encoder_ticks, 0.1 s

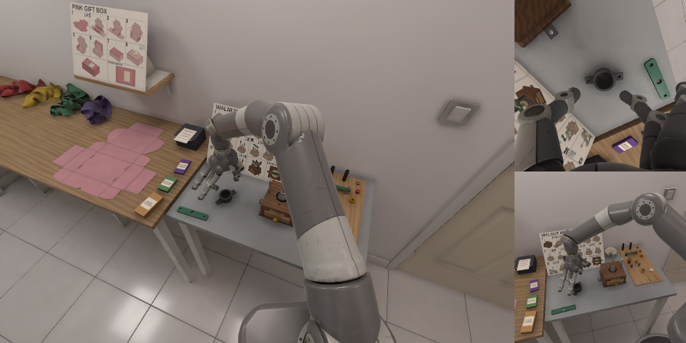R joints -8 58 22 74 -39 62 -102, 683 245 109, -1 2 -100, -48 88 2, 70, tips 0 -48 176, 30 124 157, 0 46 178, -30 125 157. Torso joints 812. Base. Camera 19 152 900, 67 -4 -74, -6 -100 0
1961,2704,2301,2889,1607,2750,892,70,0,-48,176,30,124,157,0,46,178,-30,125,157,812,0,0,2048

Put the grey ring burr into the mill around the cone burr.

1940,2729,2282,2890,1623,2711,987,71,0,-48,176,30,124,157,0,46,178,-30,125,157,812,0,0,2048
